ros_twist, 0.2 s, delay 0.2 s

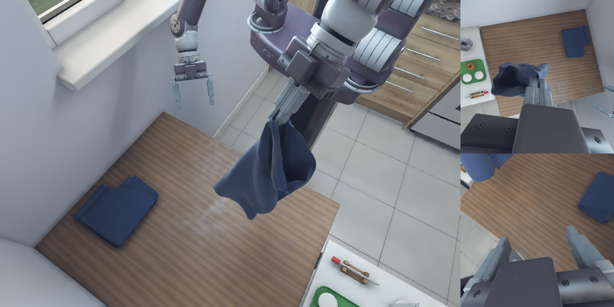R 441 -148 305, 38 54 -75, 82 -58 -1, 94. L 508 175 587, 49 -9 -86, -18 -98 1, 3. Base. Camera 790 308 957, -38 -33 -86, -69 73 3

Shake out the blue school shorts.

right_twist: {linear: {x: 0.000, y: 0.000, z: 0.000}, angular: {x: 0.00, y: 0.00, z: 0.00}}
right_gripper: {position: 0.094}
left_twist: {linear: {x: 0.000, y: 0.000, z: 0.000}, angular: {x: 0.00, y: 0.00, z: 0.00}}
left_gripper: {position: 0.003}
cmd_vel: {linear: {x: 0.000, y: 0.000}, angular: {z: 0.00}}
